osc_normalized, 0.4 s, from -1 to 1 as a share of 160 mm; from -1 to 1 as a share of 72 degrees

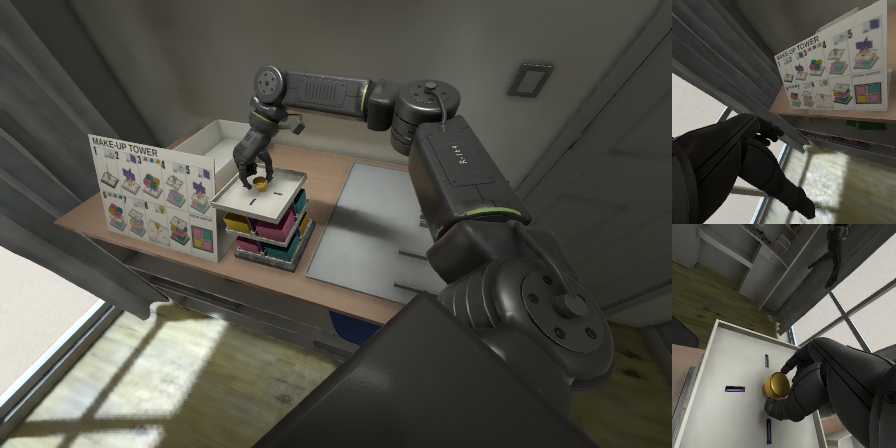R 573 -167 242, 0 0 -100, -4 100 0, 24, tips 13 14 104, 13 65 106, 6 36 62, -9 34 55, -18 33 50. L 505 265 305, 0 0 -100, -100 0 0, 81, tips 13 10 103, 18 -89 104, 3 -90 105, -11 -90 102, -24 -88 86. Base. Head -38 49. Camera 117 -47 583, 52 -40 -76, -61 -79 0

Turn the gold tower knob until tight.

[-0.002, 0.005, 0.004, 0.001, 0.001, 0.003, 0.40, 0.000, 0.000, 0.000, 0.000, 0.000, 0.000, 0.000, 0.000, 0.000, 0.000, 0.000, 0.000, 0.000, 0.000, 0.000, -0.004, -0.002, 0.002, 0.000, 0.000, 0.000, -1.00, 0.000, 0.000, 0.000, 0.000, 0.000, 0.000, 0.000, 0.000, 0.000, 0.000, 0.000, 0.000, 0.000, 0.000, 0.000, 0.000, 0.000, 0.000, 0.000, 0.000]
